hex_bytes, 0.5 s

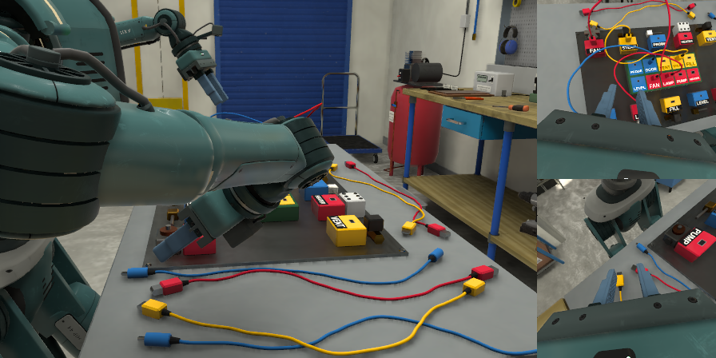R -116 247 568, -71 63 31, 39 -1 92, 36. L -116 135 1175, 55 82 -13, -23 0 -97, 36. Base. Camera 336, 0 27 96, 100 0 0

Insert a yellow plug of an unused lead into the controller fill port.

71F71F91276598086EAC4800800800800800800AC4800800800
